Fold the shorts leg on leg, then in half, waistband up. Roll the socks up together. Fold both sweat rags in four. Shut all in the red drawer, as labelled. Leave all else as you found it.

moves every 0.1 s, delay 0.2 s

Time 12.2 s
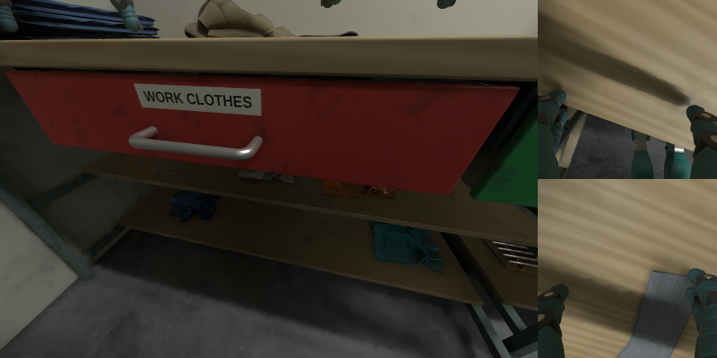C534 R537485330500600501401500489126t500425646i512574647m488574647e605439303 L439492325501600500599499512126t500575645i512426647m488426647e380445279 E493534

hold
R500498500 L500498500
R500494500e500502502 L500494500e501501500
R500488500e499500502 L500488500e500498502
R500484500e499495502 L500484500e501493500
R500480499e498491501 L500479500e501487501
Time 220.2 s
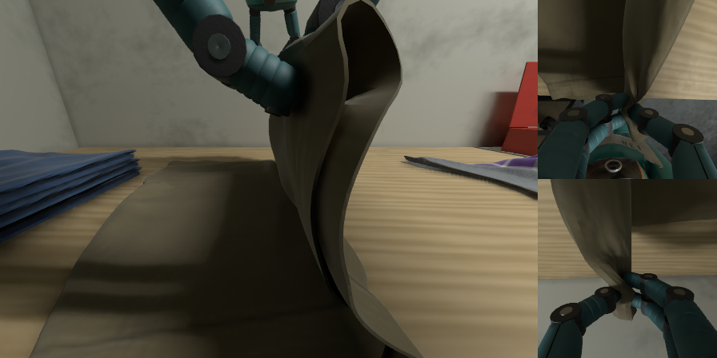C520 R504477366506587550400505503000t500491645i512504646m488504646e563451304 L503497272517599501598483505000t500508644i512494647m488494646e428457303 E500520

R480507499502500500500 L490504500498502498500
R478509498503500500500 L489505500498502498500
R479509498 L489506500498502498500
R479510499503500500500 L489506500498502498500
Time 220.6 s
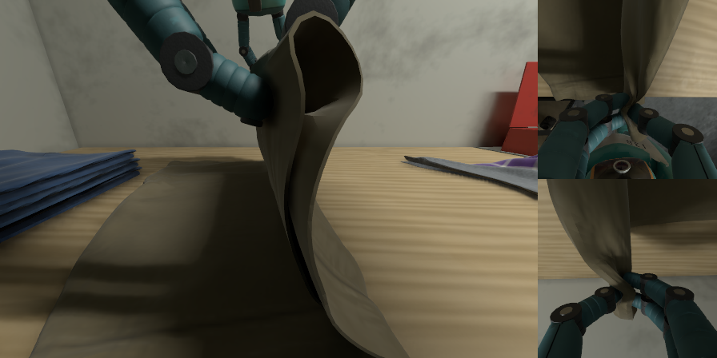C520 R497479366506586551400505503000t500491645i512504646m488504646e558452305 L500498272519598499598481504000t500508644i512494647m488494646e423459302 E500520

R479510499 L489506500498503498500
R480511499502499501500 L490506500498503498500
R481511499503499501500 L490507500499502497500
R483512499503500500500 L490507500498502497500
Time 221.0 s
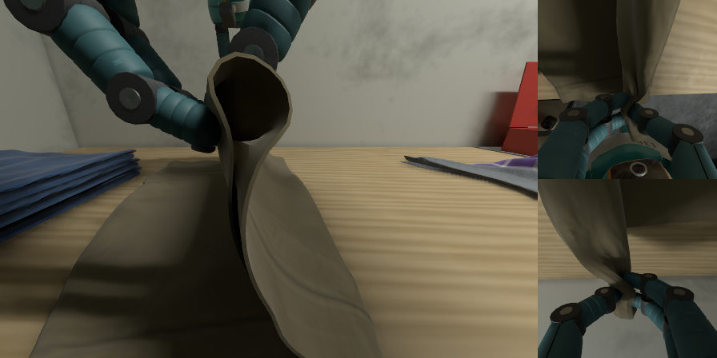C520 R488483365506584554400505504000t500491645i512504646m488504646e550454304 L495500272522597495597478501000t500508644i512494647m488494646e415464300 E500520

R482512499503500500500 L490507500498502498500
R482512499 L491508500498502498500
R483513499502500500500 L492508500498502498500
R484514500 L492508500498502499500
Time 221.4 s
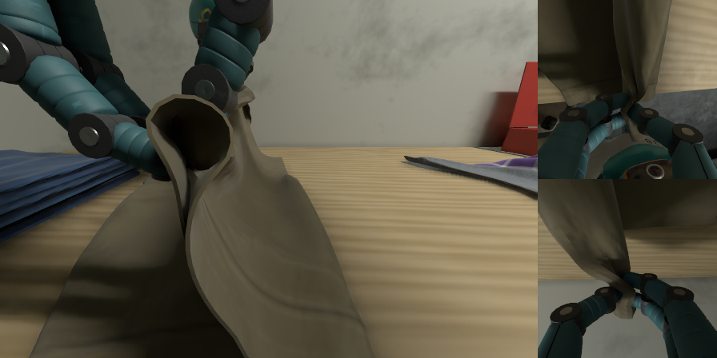C520 R482488365506581558400504504000t500491645i512504646m488504646e546456304 L492503272526596492596474498000t500508644i512494647m488494646e408468298 E500520

R484515500 L492509500499503499500
R484516500501500501500 L492510500499502498500
R485517500 L492510500498502498500
R485517500502500500500 L492510500498502499500
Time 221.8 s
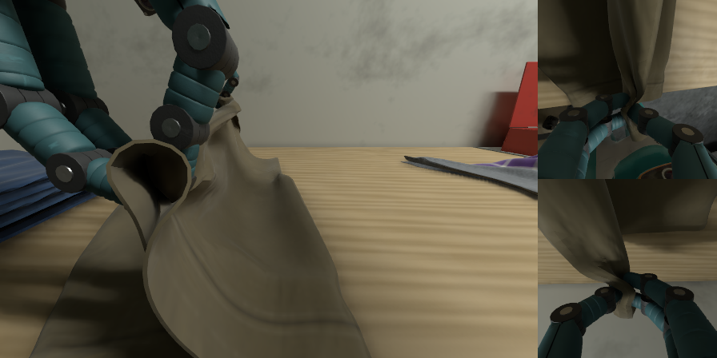C520 R473495364506581559400505503000t500491645i512504646m488504646e538460302 L487507272528595489596471496000t500507644i512494647m488494646e401472293 E500520

R486518500 L493511500498502499500
R487519500 L493511500499502498500
R487519500501500500500 L493511500499502498500
R488519500 L493512500498502499500
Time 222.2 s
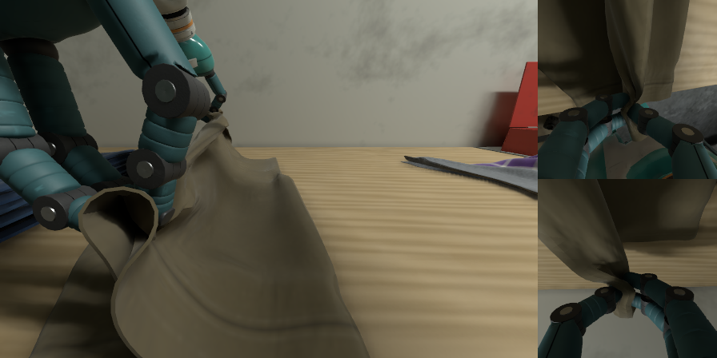C520 R466503364505580560400504503000t500491645i512503646m488504646e530465300 L484512272530594485595469494000t500508644i512494647m488495646e394477288 E500520

R489519500 L494513499498502499500
R490520500e491507494 L495513499499502499500
R491520501 L494514500500502500500
R491520501501500500500 L494515500500502500500
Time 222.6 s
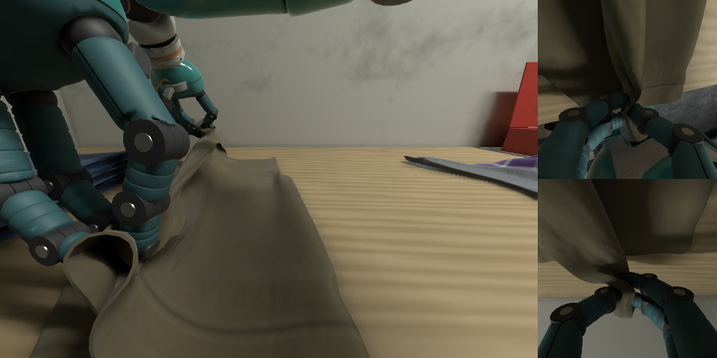C520 R463510364506579561400504504000t500491645i512503646m488504646e527468298 L482516273532593482594467492000t500508644i512494647m488495646e391480286 E500520

R492521500 L495515499500502500500
R494516501 L497512499500502500500
R496512501 L498509500
L499505499
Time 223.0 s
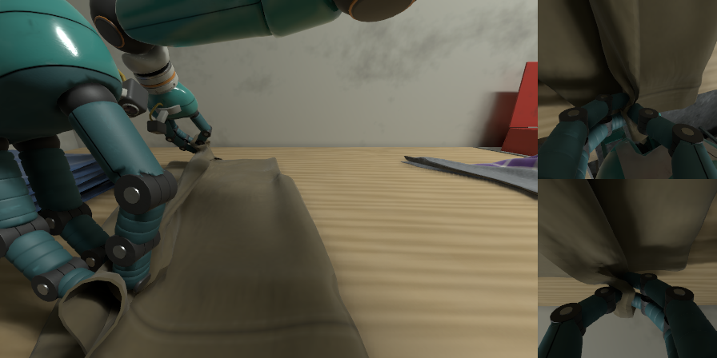C520 R459519364506579561400504504000t500491645i512503646m488504646e522472295 L480522273531593481593466489000t500508644i512494647m488495646e388483282 E500520

R500502500
hold
hold
L500500500
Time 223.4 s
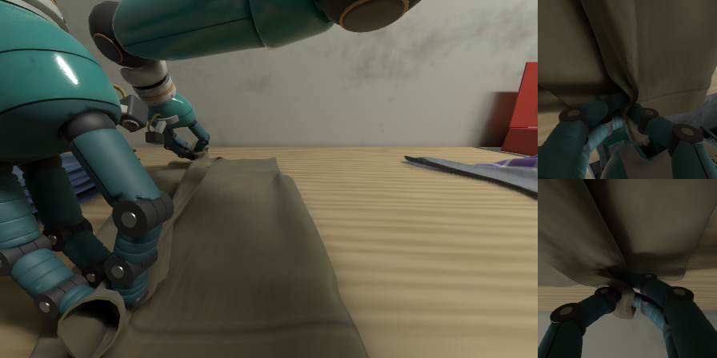C520 R458522364506579561400504504000t500491645i512503646m488504646e520473294 L479525272531593481593466488000t500508644i512494647m488495646e387484281 E500520

hold
Rt500529482m500478487 Lt500473483m500522488
Rt500518489i500488493m500489493 Lt500484490i500514491m500511493
Rt500495498i500511499m500511499 Lt500507500i500491499m500489500
Rt500478501i500523501m500527501 Lt500524502i500477500m500475501
Rt500474501i500528501m500528501 Lt500529502i500472500m500472501
Rt500478502i500525501m500522501
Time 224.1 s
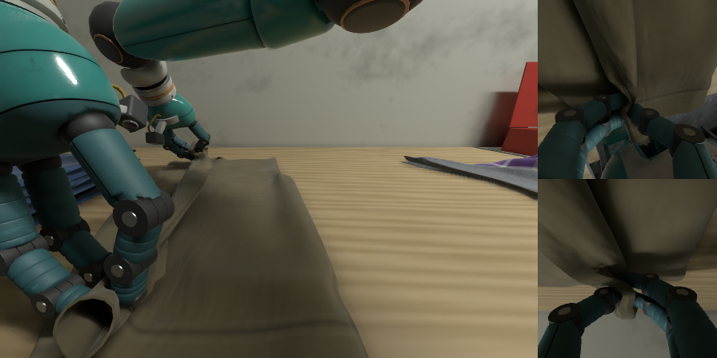C520 R458522364506579561400504504001t500489643i512507645m488508645e520473294 L479525272531593481593466488001t500509643i512491646m488491645e387484281 E500520

Rt500491500i500513500m500510500 Lt500509500i500490500m500491500
Ri500505500m500503500
hold
hold
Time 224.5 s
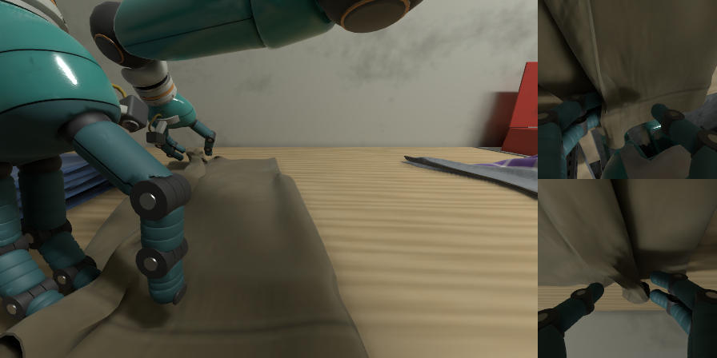C520 R458522365506579561400504504051t500465645i512533646m488533646e521473294 L479525272531593481593466488051t500535645i512467646m488467646e387484281 E500520

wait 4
R500501500500497502500 L498500500
R500502499499495505500 L496500500e497503496
R501502499498492507500 L494500500500501500500e500520493
R501503498498490509500 L492500499e504537489
R500503498498489510500 L492500500e508544487
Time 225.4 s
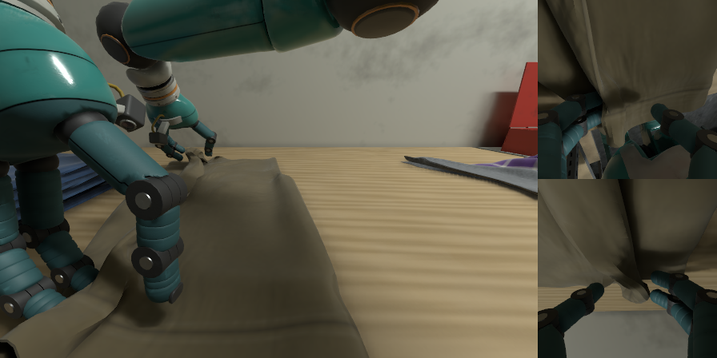C520 R458523364501579561400501500050t500466645i512533647m488533646e524474296 L478525273531593481593466488051t500535645i512467647m488467646e387485280 E500520

R500502498498489510500 L491500500e511543487
R500501499498489509500 L491500500500500501500e514540489
R498501500498490508500 L492499500e517535491
R500501500500501499500 L499501500
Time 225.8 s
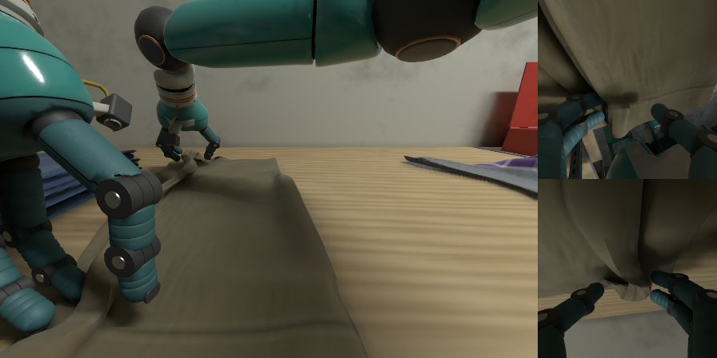C520 R456524363480579558402487484050t500466645i512533647m488533646e536478301 L474525272532593481593466488051t500535645i512467647m488467646e388502274 E500520

R501500500 L498500501500500500500
hold
L500500500
hold
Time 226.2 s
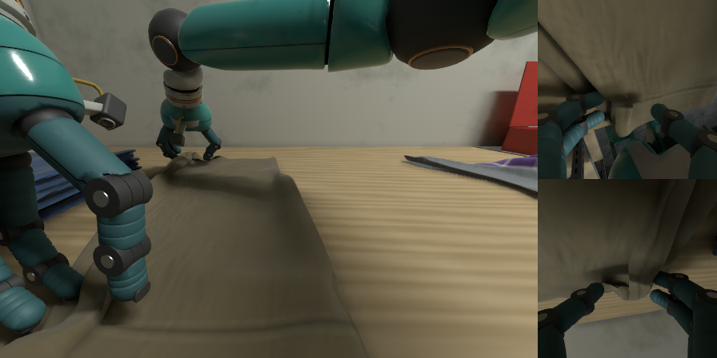C520 R456524363476579556403485481050t500466645i512533647m488533646e538479302 L472525272531593481593466488051t500535645i512467647m488467646e388504273 E500520

hold
hold
hold
Le497494501
hold
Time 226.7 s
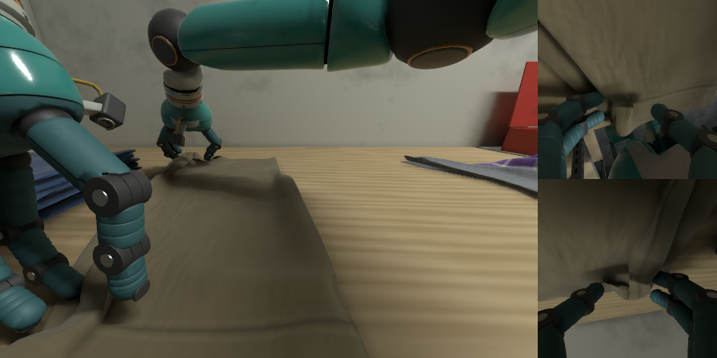C520 R457524363477579556403485482050t500466645i512533647m488533646e540479302 L474524273531593481593466487051t500535645i512467647m488467646e390504274 E500520

hold
hold
L499497500
L498495501
L498492502
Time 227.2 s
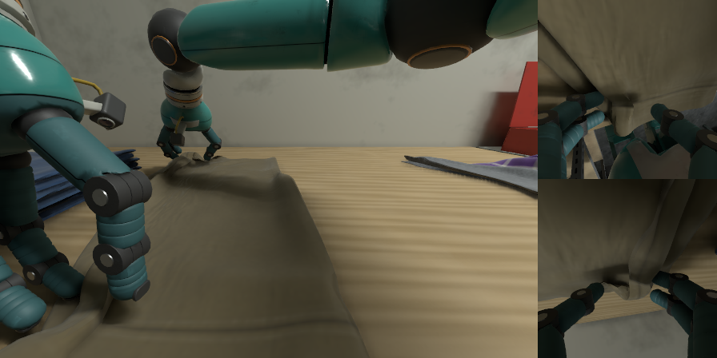C520 R457524363477579556403485482050t500466645i512533647m488533646e540478302 L474524273531593481593466487051t500535645i512467647m488467646e389502274 E500520

L498489503e497487505
L498487505e495480506
L499487506e497482506
L500486507502499503500
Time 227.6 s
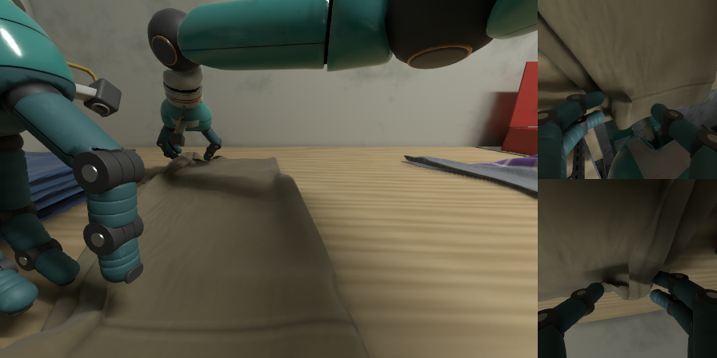C520 R457524363477579556403485482050t500466645i512533647m488533646e540479302 L473521274531593481593466487051t500535645i512467647m488467646e388499275 E500520

L500486508503497505500
L501485511504496507500e510477518
L502485514504496508500e510469520
L502484517504496508500e510465518
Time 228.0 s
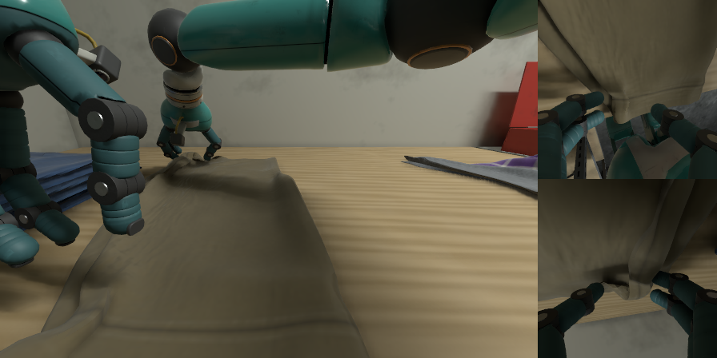C520 R457524363477579557403485482050t500466645i512533647m488533646e540479302 L472515277528595484595470488051t500535645i512467647m488467646e389492280 E500520

L502484520504496508500e510465516
L502483524504497508500e511462514
L502483526504496509500e513461513
L503482528504496508500e513460510
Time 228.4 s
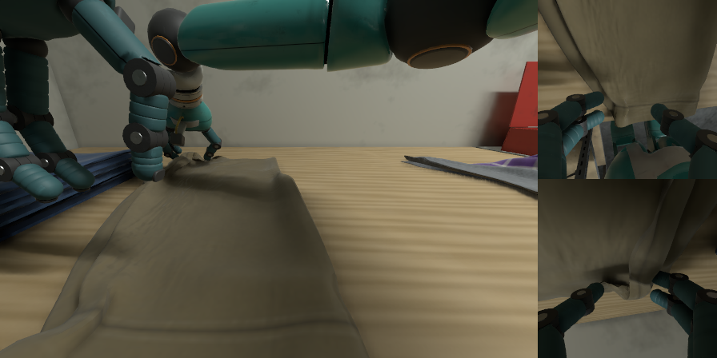C520 R457524363477579557403485482050t500466645i512533647m488533646e540478302 L473508284517598491598483493051t500535645i512467647m488467646e393477288 E500520

L504483528504496508500e513462508
L503486525504497506500e511469505
L502490518503498504500e510477503
L501495510502499503500e505488502
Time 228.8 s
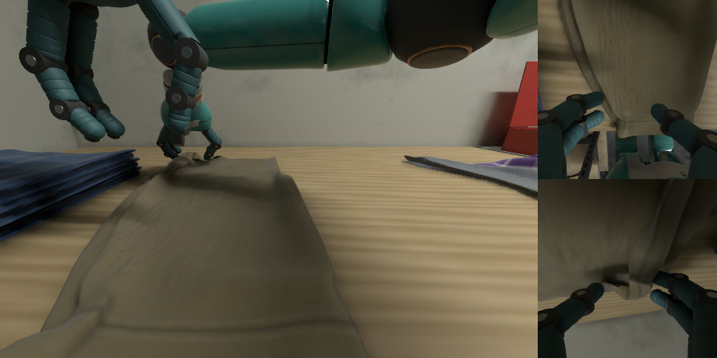C520 R457524363477579557403485482050t500466645i512533647m488533646e540478302 L474501296504600497600496498051t500535645i512467647m488467646e399460292 E500520

L500498503501500501500e501495500
L500500500
hold
hold
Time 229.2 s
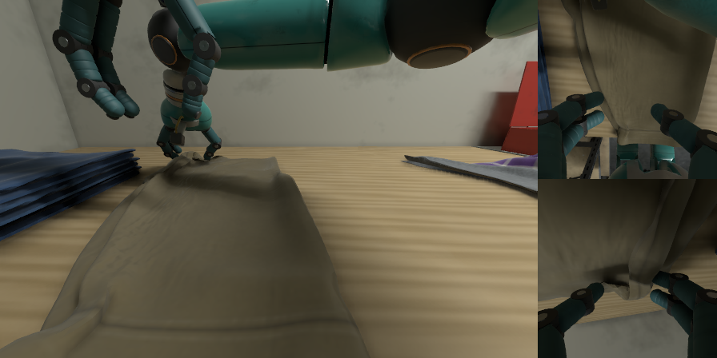C520 R457523363477579557403485482050t500466645i512533647m488533646e540478302 L474498301500600500600500499051t500535645i512467647m488467646e402454293 E500520

R497500501500498501500
R494500501499496502500
R492501501498493503500
R489501501498490504500
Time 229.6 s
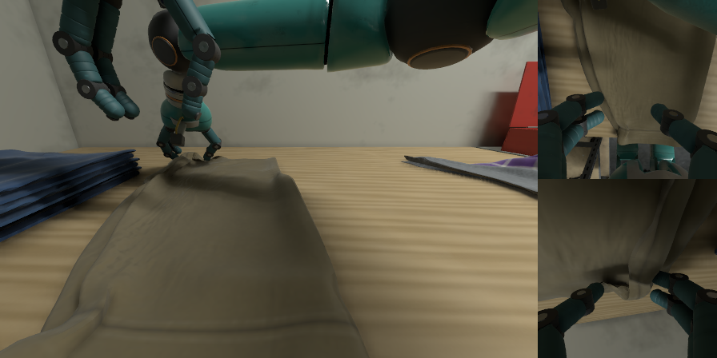C520 R457524364476579556403484481050t500466645i512533647m488533646e540479302 L474498301500600500600500499051t500535645i512467647m488467646e402454293 E500520

R489501502498489504500
R488501502498489504500
R488501503498490503500
R487501503498491502500
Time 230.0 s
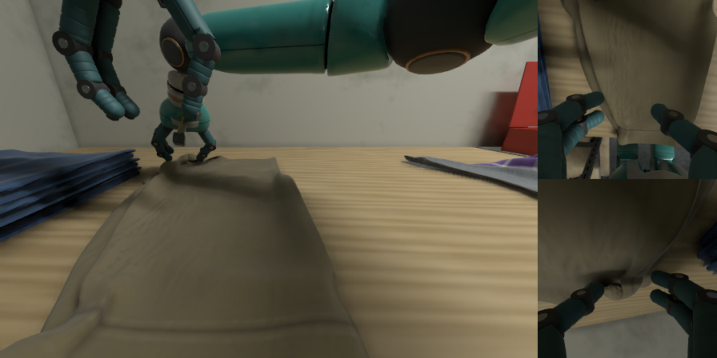C520 R452524364465579550408479469050t500466645i512533647m488533646e540480301 L475498301500600500600500499051t500535645i512467647m488467646e402454293 E500520

R486501502498492501500
R485501502499493500500
R484500502499493500500t500501501
R484500503499494500500
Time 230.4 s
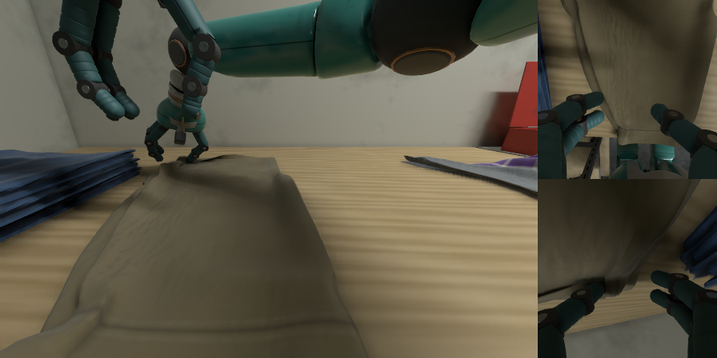C520 R446525365456579542414474457050t500465645i512533647m488533646e535480300 L474498301500600500600500499051t500535645i512467647m488467646e402454293 E500520

R488500503499494499500
R492500502499494499500
R496499501
R498497501500499499500t500500499
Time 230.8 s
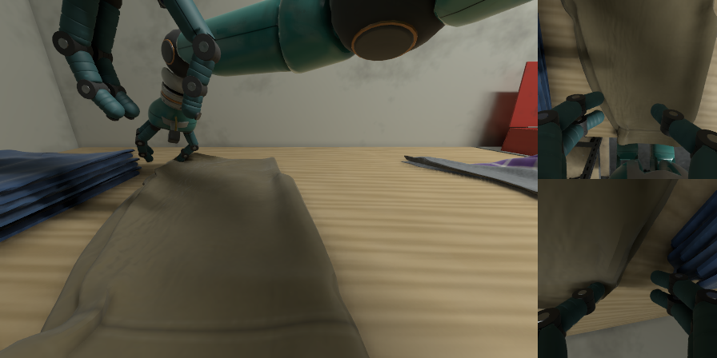C520 R440525366452581536418474449050t500466646i512533647m488533646e524477296 L474498301500600500600500499051t500535645i512467647m488467646e402454293 E500520

R501493501501500499500
R503490501501501498500
R506487501
R506485501501501498500
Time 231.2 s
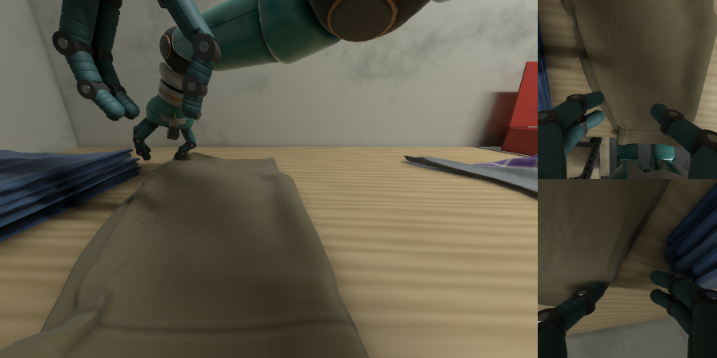C520 R439523366452581534420475446049t500466645i512533647m488533646e521475294 L474498301500600500600500499051t500535645i512467647m488467646e402454293 E500520

R507487501
R506490500
R504495500
hold
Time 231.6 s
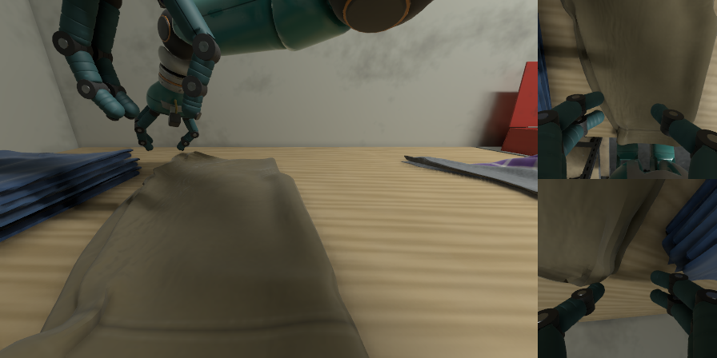C520 R442517367455582536418478447050t500466645i512533647m488533646e525473297 L474498301500600500600500499051t500535645i512467647m488467646e402454293 E500520

hold
R500500500
R501500500t500495500i500504500m500504500
R506498498499501499500t500487500i500513500m500513500
R512495495498501497500t500479500i500521500m500521500
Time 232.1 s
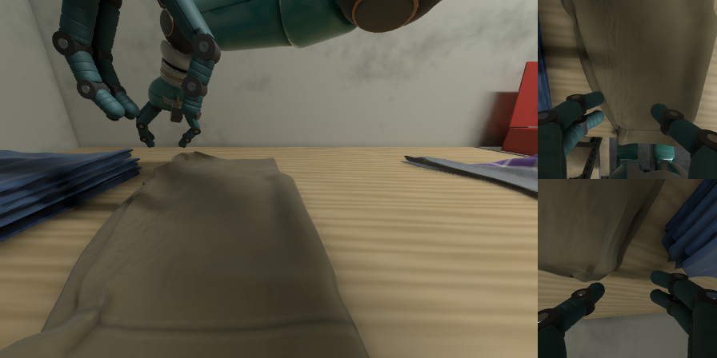C520 R443516366455582535418478447050t500466645i512533647m488533646e526473297 L474498301500600500600500499051t500535645i512467647m488467646e402454293 E500520

R518492492498501496500t500479500i500521500m500521500
R523491490497501495500t500486500
R526490489496501494500e525491509
R526490488496501494500
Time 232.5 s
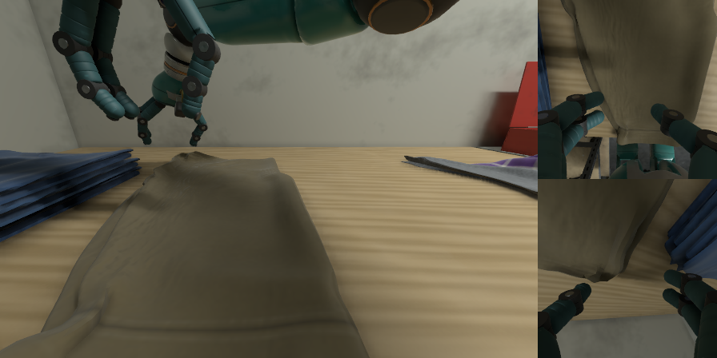C520 R447514364458584535417480449086t500448645i512551647m488551647e531472300 L474498301500600500600500499051t500535645i512467647m488467646e402454293 E500520

R526489488496501494500
R526489489496501494500
R526489489496502494500
R526490489496502494500
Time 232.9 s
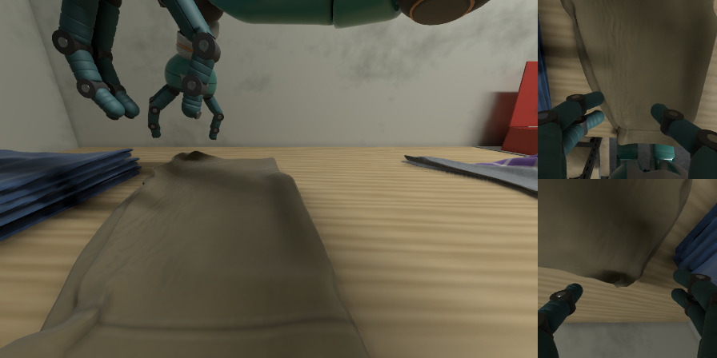C520 R459510359466589531414484451099t500441645i512558647m488557647e542469303 L474498301500600500600500499051t500535645i512467647m488467646e402454293 E500520

R525490489496501494500
R525489489496501495500
R526489489496501495500
R527490489496501494500
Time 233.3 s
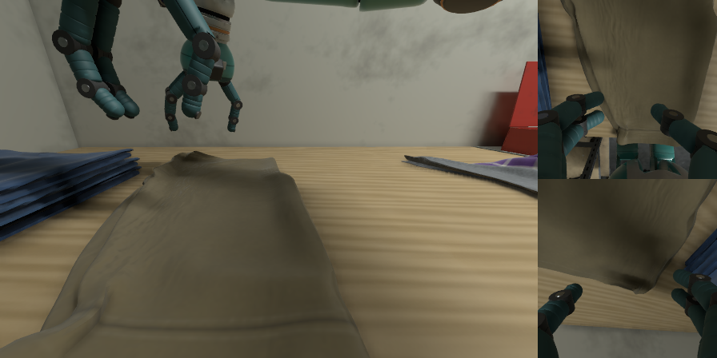C520 R471505354475593527412490454099t500441645i512558647m488557647e550466305 L475498301500600500600500499051t500535645i512467647m488467646e402454293 E500520

R526490488496502494500
R525490489496502494500
R525490489496501494500
R525490490496501494500e514489499
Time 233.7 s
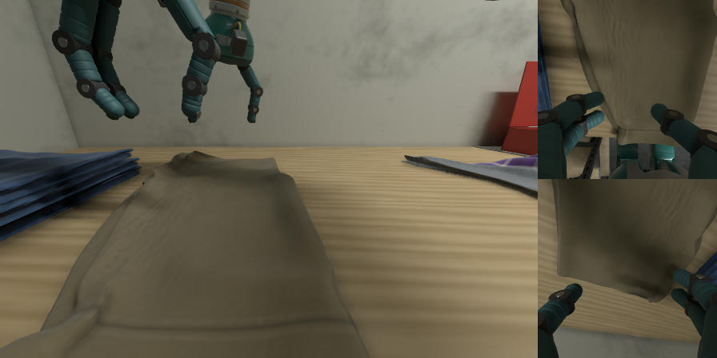C520 R482501349483596522410494457099t500441645i512558647m488557647e557463306 L474498301500600500600500499051t500535645i512467647m488467646e402454293 E500520

R520491491497501495500
R514493493498501497500
R508498497498501498500
R503500499499500499500
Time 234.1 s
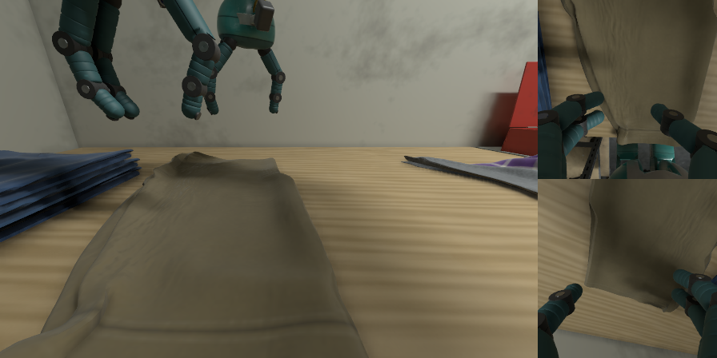C520 R491497344491598517409499458099t500441645i512558647m488557647e562460305 L473499301500600500600500500051t500535645i512467647m488467646e400454292 E500520

R500500500
hold
R499499500 L500499500
R499493500e498499499 L500494500e501501500
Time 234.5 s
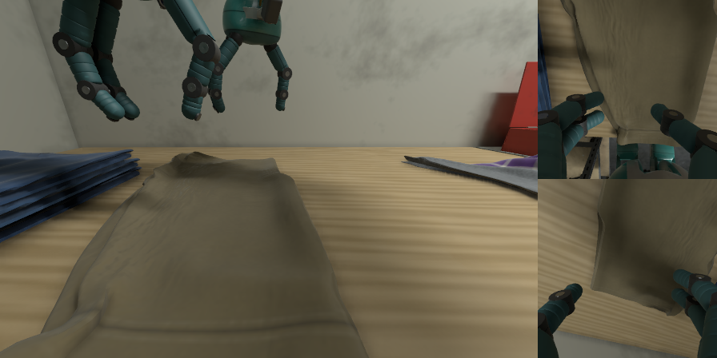C520 R493496343493598516409500458099t500441645i512558647m488557647e563460305 L473499301500600500600500500051t500535645i512467647m488467646e400455292 E500520

R500483500501500500500e496495497 L500485500501500500500e502496499
R500475499e495488494 L500477499e503489497
R500470499501500500500e493482492 L500471499501500500500e503482495
R500472499501500500500e493480491 L500473499501500500500e503480493
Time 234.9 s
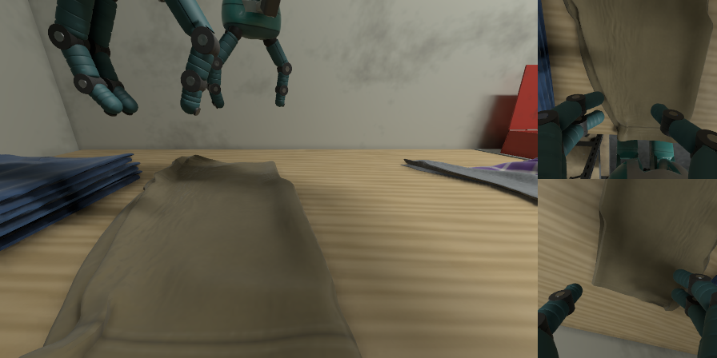C520 R493492342493598517409501458099t500441645i512558647m488557647e562460303 L473495300500600501600500500051t500535645i512467647m488467646e401455291 E500520

R500476500501500500500e494480490 L500477500e502479491
R500480500e495480488 L500481500e501480490
R500481500e494480487 L500481500e501480488
R500484500e492482485 L500482499e502480487
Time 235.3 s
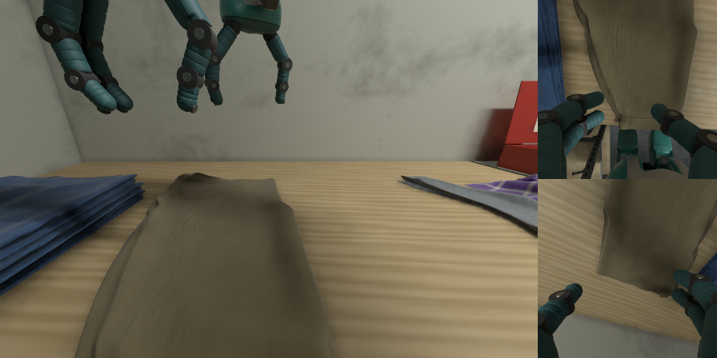C520 R496493340493598518409501459099t500441645i512558647m488557647e561463296 L475497298500600502600500499051t500535645i512467647m488467646e404458286 E500520

R500488500e490484483 L500486500e502482485
R500498501498500500500e488489481 L500495501499500500500e502488484
R500507502e490500489 L500503501498500500500e502498491
R500509502 L499506501498500500500
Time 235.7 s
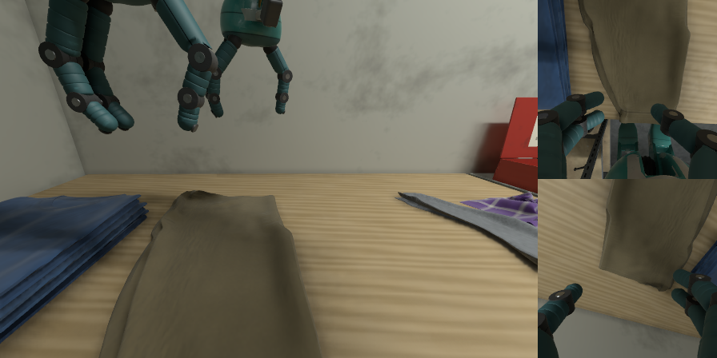C520 R492498340493598517409501458099t500441645i512558647m488557647e553466290 L472501298500600502600500500051t500535645i512467647m488467646e402462279 E500520

R500506501499500500500
L500496501
hold
E501503
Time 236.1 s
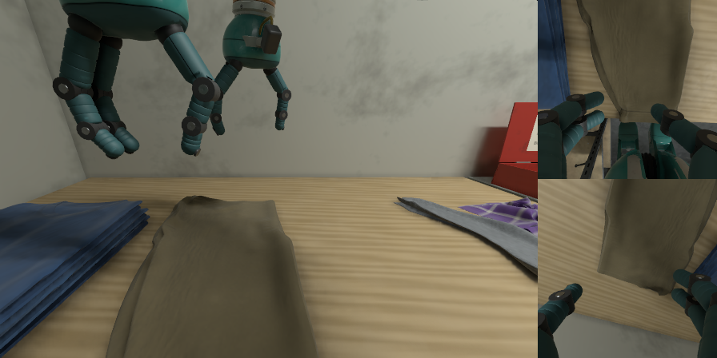C521 R493503341493599515409500458099t500441645i512558647m488557647e553470288 L473505298500600500600500499051t500535645i512467647m488467646e403465279 E500520

E507521
E518550
E528579
E534594
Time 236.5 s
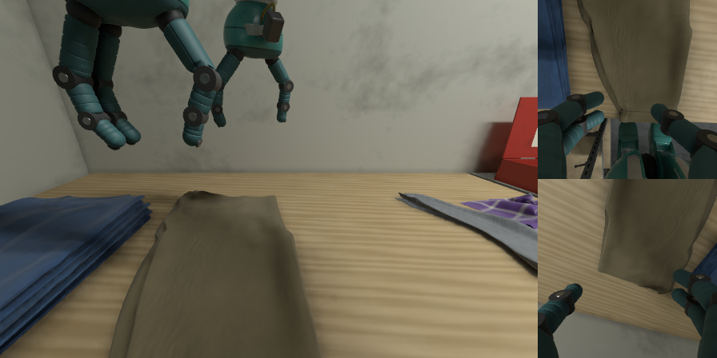C522 R494502341493598516409500459099t500441645i512558647m488557647e553469288 L473504299500600500600500499051t500535645i512467647m488467646e403464280 E501523

E531587
E522561
hold
hold
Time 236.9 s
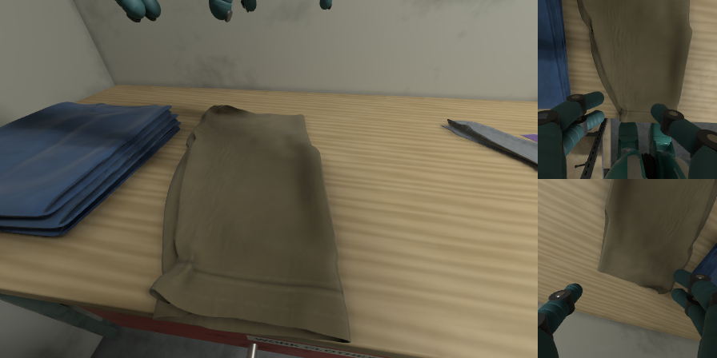C542 R507496341495598517405500470099t500441645i512558647m488557647e560464282 L481499302500600500599500487051t500535645i512467647m488467646e410459292 E508544

hold
hold
hold
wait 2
B500499500
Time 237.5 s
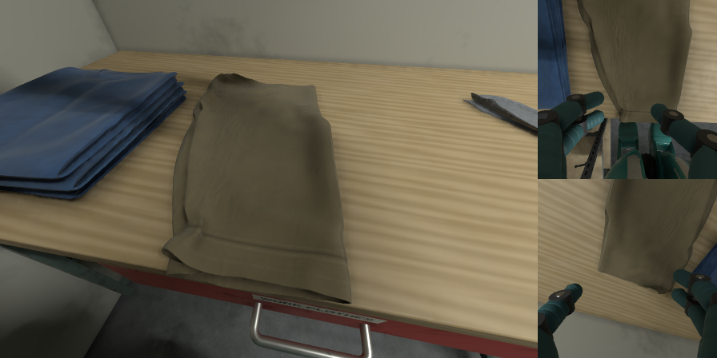C548 R511493344496598517403500474099t500441645i512558647m488557647e561460282 L484495306500600500598500482051t500535645i512467647m488467646e411455299 E510548

B499497500
B497494500
B496490500
B495487500
B494485500
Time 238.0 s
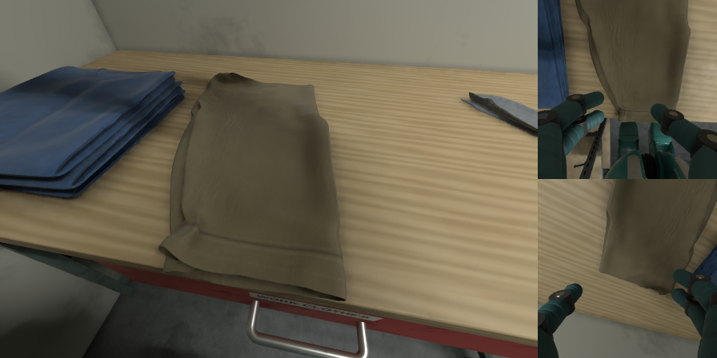C548 R511493343496598517403500474099t500441645i512558647m488557647e561460282 L484495305500600500598500482051t500535645i512467647m488467646e412455298 E510548

B492482500
B491480500
B490477499
B490475499
